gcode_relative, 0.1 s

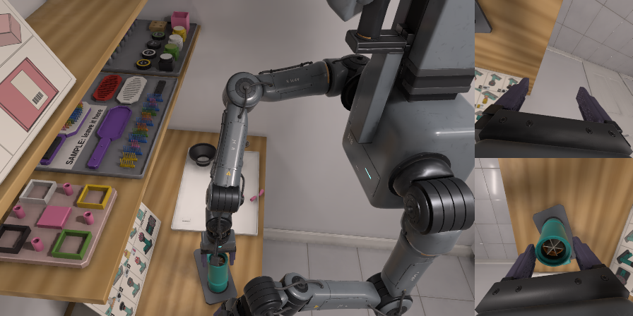R 455 33 143, 0 0 -100, 100 0 0, 72. L 478 301 204, 47 6 -88, -2 100 6, 94. Base. Camera 514 698 1175, -11 -73 -67, -99 12 4

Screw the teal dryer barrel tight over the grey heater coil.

T1 G91 G1 X0.3 Y-0.1 Z0.5 A0.0 B0.0 C7.8 S71.7
